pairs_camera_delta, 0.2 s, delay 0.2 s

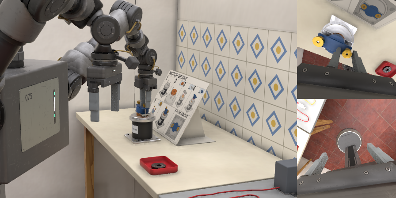R -110 32 1224, -1 98 21, -34 19 -92, 110. L -14 22 2089, -1 98 20, 56 18 -81, 31. Camera 621, 1 -98 -21

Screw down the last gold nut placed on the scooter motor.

R: position x=+0 y=+0 z=+0 | L: position x=+0 y=-1 z=-1 rotation rx=+1.0 ry=-50.7 rz=-10.7
